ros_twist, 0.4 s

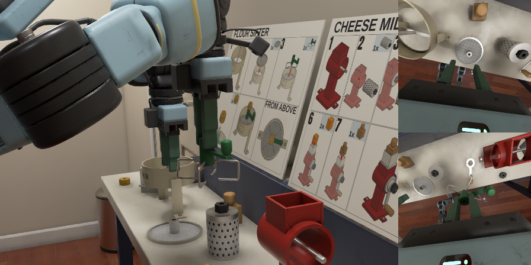R 454 -328 240, 0 1 -100, -2 -100 -1, 20. L 466 -73 145, 0 1 -100, 0 -100 -1, 42. Base. Camera 207 -1016 388, 32 93 -19, 94 -33 -5

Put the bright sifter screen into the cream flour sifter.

right_twist: {linear: {x: 0.000, y: 0.000, z: 0.000}, angular: {x: 0.00, y: 0.00, z: 0.00}}
right_gripper: {position: 0.000}
left_twist: {linear: {x: -0.009, y: -0.043, z: -0.174}, angular: {x: 0.00, y: 0.00, z: 0.00}}
left_gripper: {position: 0.042}
cmd_vel: {linear: {x: 0.000, y: 0.000}, angular: {z: 0.000}}
